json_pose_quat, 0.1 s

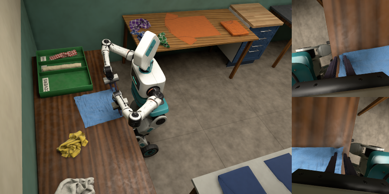R 274 -157 27, -23 0 -97, -97 1 23, 26. L 276 134 28, -22 1 -97, 97 -1 -22, 26. Base. Camera 686 1254 1606, -31 -59 -74, -93 34 12
{"right": {"position": [0.274, -0.157, 0.027], "rotation": [0.080, 0.699, -0.706, -0.082], "gripper": 0.026}, "left": {"position": [0.276, 0.134, 0.028], "rotation": [0.082, -0.705, -0.700, 0.077], "gripper": 0.026}, "base": [0.000, 0.000, 0.000]}

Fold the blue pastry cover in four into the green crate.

{"right": {"position": [0.278, -0.157, 0.036], "rotation": [0.077, 0.699, -0.707, -0.078]}, "left": {"position": [0.280, 0.134, 0.037], "rotation": [0.078, -0.706, -0.700, 0.074]}}
